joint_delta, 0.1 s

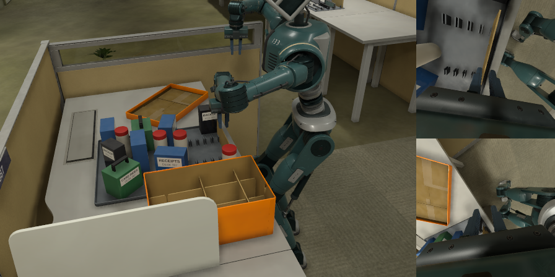R joints 128 76 -104 140 -67 98 -26, 274 -267 319, 1 0 -100, -100 0 -1, 26. L joints 88 43 -104 128 -101 78 11, 333 132 140, 1 -1 -100, -96 -26 -1, 17. Torso joints 398. Base. Camera 294 1526 949, 6 -84 -53, -100 -5 -4

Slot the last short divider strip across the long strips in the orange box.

R498501498502496498500500 L475492470483457470503500 T502 B500500500
